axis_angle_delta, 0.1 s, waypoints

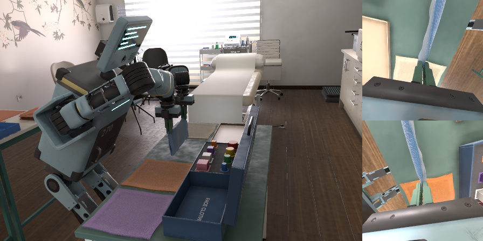R 357 93 144, 0 0 -100, 100 -3 0, 4. L 365 305 143, -1 0 -100, -100 3 1, 4. Base. Camera 842 -1198 654, -30 90 -32, 95 29 -7

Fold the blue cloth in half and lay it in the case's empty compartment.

right position: 0.4 -0.8 2.2; rotation: -0.69 0.35 0.64 0.5; gripper: 0.2
left position: 0.4 -0.8 2.2; rotation: -0.21 0.40 0.89 0.2; gripper: 0.2
base: 0.0 0.1 0.0
